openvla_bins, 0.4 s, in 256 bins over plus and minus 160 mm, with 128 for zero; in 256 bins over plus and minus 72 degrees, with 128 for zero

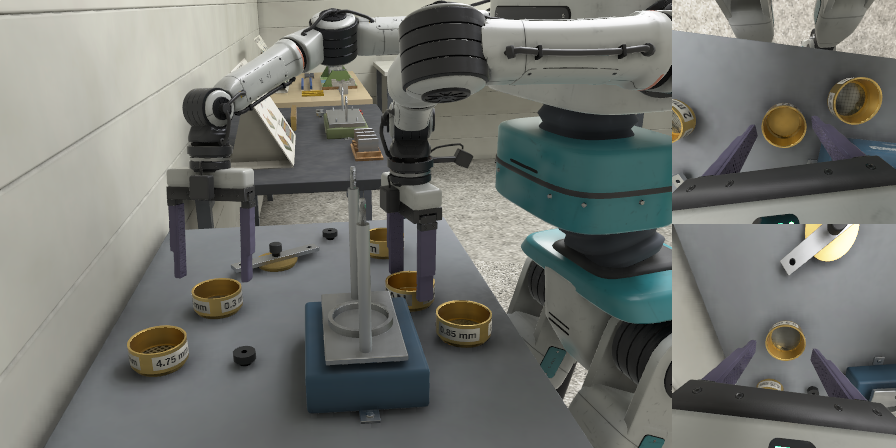R -197 77 1014, 0 99 17, 98 4 -20, 102. L 120 89 1024, 4 94 34, 31 31 -90, 102. Base. Camera 473, -4 -94 -34

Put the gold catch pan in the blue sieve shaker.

128 128 128 128 128 128 203 129 140 132 128 128 128 203 128 128 128
